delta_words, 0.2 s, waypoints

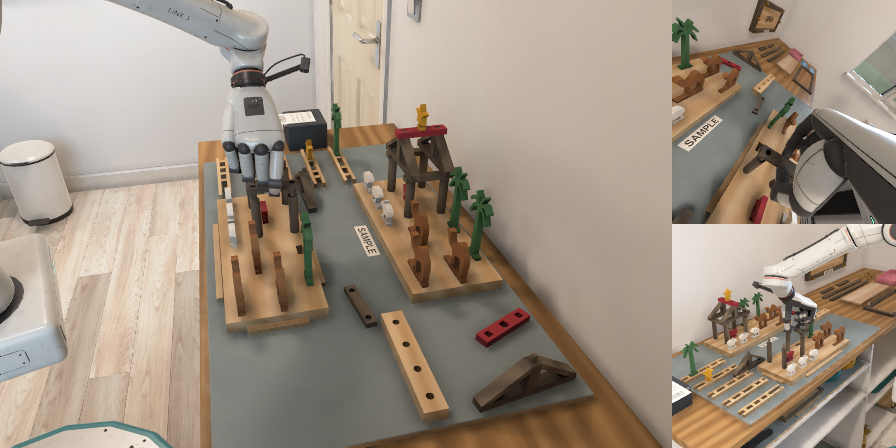R -129 495 884, 0 100 -1, 19 -1 -98, 5, tips 25 47 154, 26 84 156, 9 64 89, -15 61 80, -31 60 72. Base. Camera 630, -1 54 84, 100 1 0

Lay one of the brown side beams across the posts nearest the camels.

R left 1 down 2 close 5t501504498i501496498m500500500r500500500l501500500
